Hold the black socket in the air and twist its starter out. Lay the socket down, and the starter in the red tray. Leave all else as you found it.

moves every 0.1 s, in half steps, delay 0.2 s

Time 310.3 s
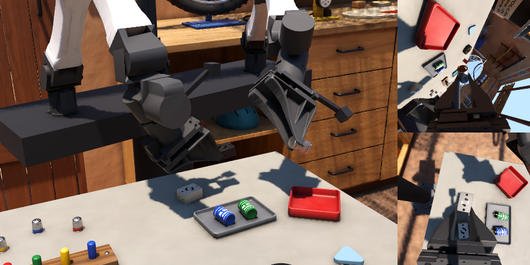C521 R510594458546585526546502411027 L541581437472548417546431444020

R503572492 L516566497511518491500
R500556496500502502500 L510566499508510495500
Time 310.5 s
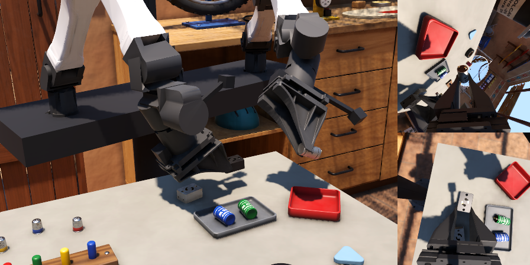C521 R511600458542587525545504411027 L544582435470552420539430440020

R496542502 L506560502506506498500
R494534506502502504500 L504546504
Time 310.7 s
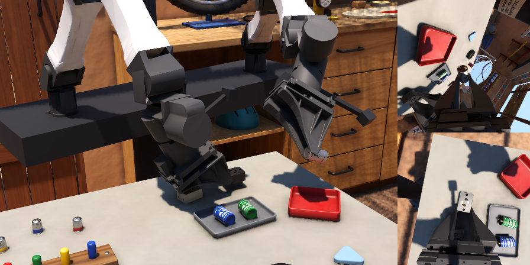C521 R511605457542587525545503411027 L545585435468553422536430438020

L504530502504502500500
R493524508 L504524502
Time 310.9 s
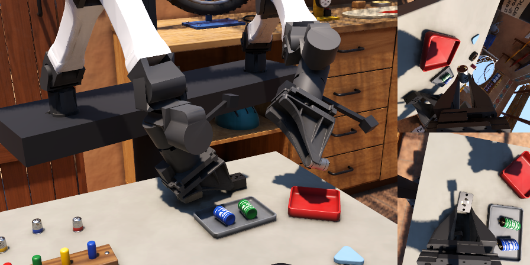C521 R512606456543587524545503411027 L545589435468555423535431436020

hold
hold
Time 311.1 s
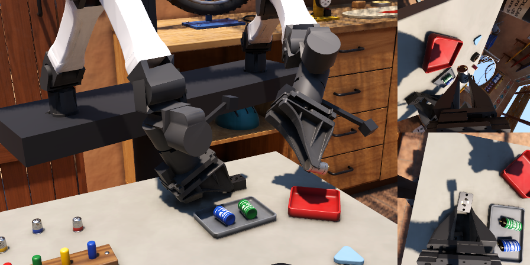C521 R512607457543587524545503411027 L545589435468555423535431436020

R493524508504502504521
hold
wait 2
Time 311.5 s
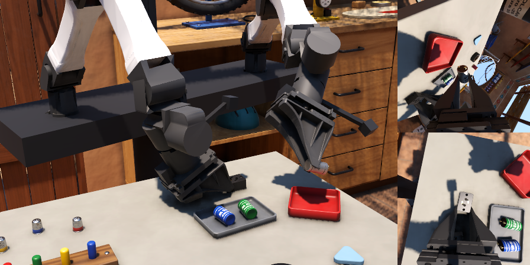C521 R512607457543587524545502411043 L545589435468555423535431436020

R485504509506500506500 L506534498500502498500
R473474512509500509500 L509554493496502496500
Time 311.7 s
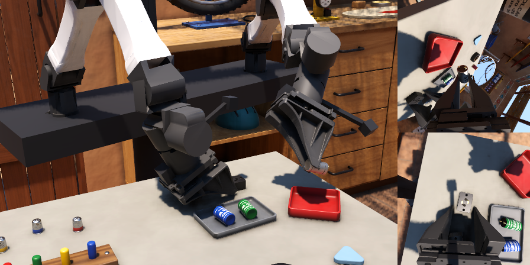C521 R512607457543587524545502411048 L545589435468555423535431436020

R459440511513498511500 L513574489492502493500
R448400501 L512594493494502494500
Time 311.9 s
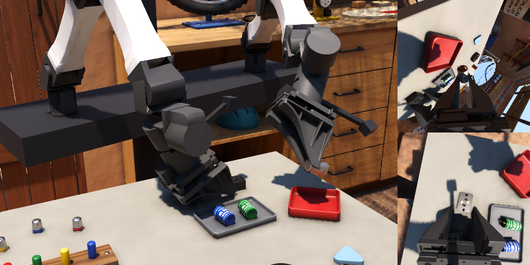C521 R511607457542587525545504411048 L545589435468555423534431437020

R445366484 L512606501
R448344471 L510602507502500496500
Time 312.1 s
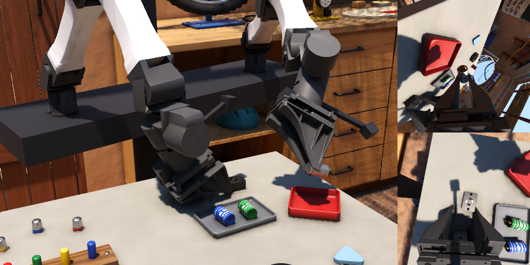C521 R508605459538588529545510411048 L545592433468553421533428439020

R460360467494496496500 L510584507504500496500
R476398470492498495500 L510564505
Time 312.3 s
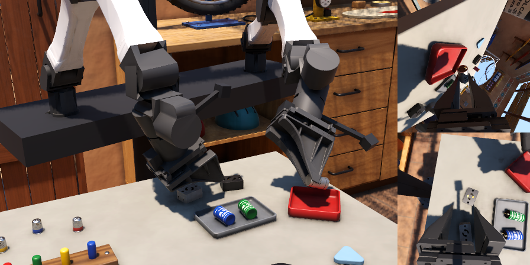C521 R504595455539588529544510411048 L546599434468554422533429438020

R489442479492498495500 L510546503
R495472488 L510534501500500498500
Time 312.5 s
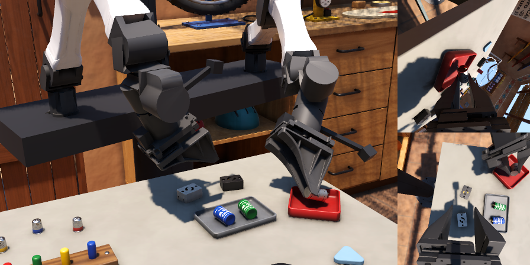C521 R502585452541588526544506410048 L545603434468555423532430437020

hold
hold
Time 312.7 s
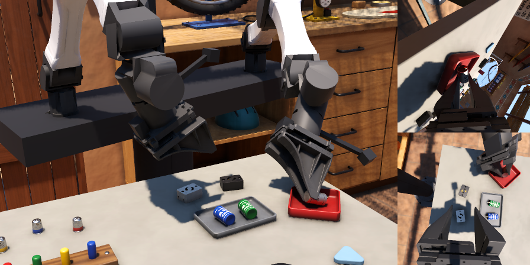C521 R502584452541588526544506410048 L545603434468554422532429437020

hold
hold
hold
